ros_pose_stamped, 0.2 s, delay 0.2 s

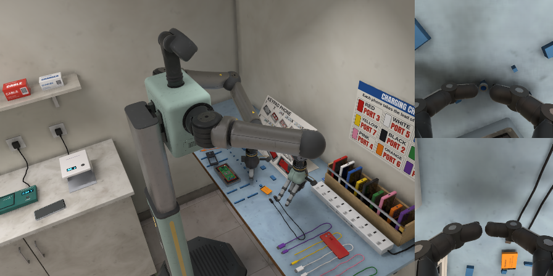R 456 -288 924, 0 1 -100, -97 -25 0, 2, tips 0 -11 129, 23 103 129, 0 9 130, -23 103 129. L 373 -29 859, 1 1 -100, -60 -80 -2, 11, tips 0 15 129, 23 -102 129, 0 -14 131, -23 -103 129. Base. Camera -286 -1140 2066, 29 75 -59, 90 -43 -10
right_pose: {position: {x: 0.4563, y: -0.2884, z: 0.9242}, orientation: {x: -0.790, y: 0.613, z: 0.004, w: 0.002}}
right_gripper: {position: 0.0024}
right_thumb: {thumb_x: 0.0000, thumb_y: -0.0111, thumb_z: 0.1292}
right_index: {index_x: 0.0230, index_y: 0.1026, index_z: 0.1292}
right_middle: {middle_x: 0.0000, middle_y: 0.0090, middle_z: 0.1302}
right_ring: {ring_x: -0.0230, ring_y: 0.1029, ring_z: 0.1288}
left_pose: {position: {x: 0.3730, y: -0.0294, z: 0.8590}, orientation: {x: -0.949, y: 0.314, z: -0.003, w: 0.007}}
left_gripper: {position: 0.0115}
left_thumb: {thumb_x: 0.0000, thumb_y: 0.0153, thumb_z: 0.1293}
left_index: {index_x: 0.0230, index_y: -0.1025, index_z: 0.1292}
left_middle: {middle_x: 0.0000, middle_y: -0.0139, middle_z: 0.1305}
left_ring: {ring_x: -0.0230, ring_y: -0.1030, ring_z: 0.1288}
base: {forward: 0.0000, left: 0.0000, turn_left: 0.000}

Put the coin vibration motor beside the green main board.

right_gripper: {position: 0.0032}
right_thumb: {thumb_x: 0.0000, thumb_y: -0.0114, thumb_z: 0.1291}
right_index: {index_x: 0.0230, index_y: 0.1029, index_z: 0.1294}
right_middle: {middle_x: 0.0000, middle_y: 0.0093, middle_z: 0.1304}
right_ring: {ring_x: -0.0230, ring_y: 0.1028, ring_z: 0.1289}
left_pose: {position: {x: 0.3729, y: -0.0295, z: 0.8592}, orientation: {x: -0.949, y: 0.314, z: -0.003, w: 0.007}}
left_gripper: {position: 0.0000}
left_thumb: {thumb_x: 0.0000, thumb_y: 0.0082, thumb_z: 0.1293}
left_index: {index_x: 0.0230, index_y: -0.1028, index_z: 0.1289}
left_middle: {middle_x: 0.0000, middle_y: -0.0079, middle_z: 0.1305}
left_ring: {ring_x: -0.0230, ring_y: -0.1029, ring_z: 0.1289}
base: {forward: 0.0000, left: -0.0001, turn_left: 0.000}
